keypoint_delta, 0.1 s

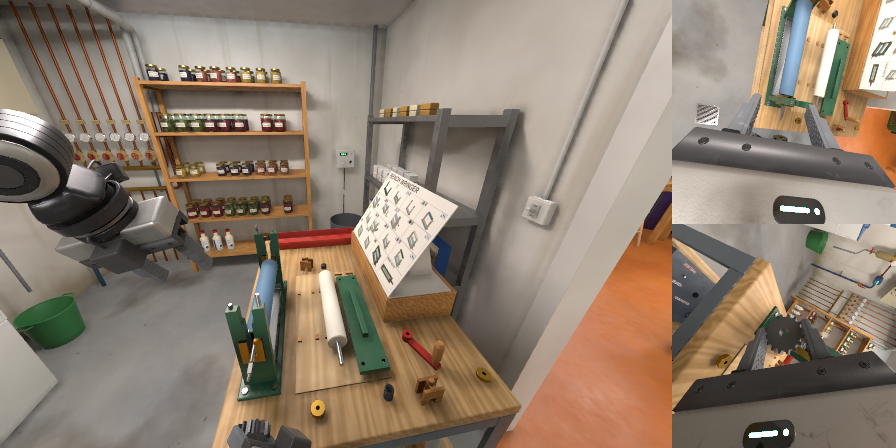R -126 440 170, -63 52 58, -70 -71 -11, 47. L -241 209 291, 14 88 46, 96 -23 15, 62. Base. Head 17 25. Camera 539, 0 42 91, 100 0 0

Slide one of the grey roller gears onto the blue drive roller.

R497497505492492500506507502 L500500500 B500500500
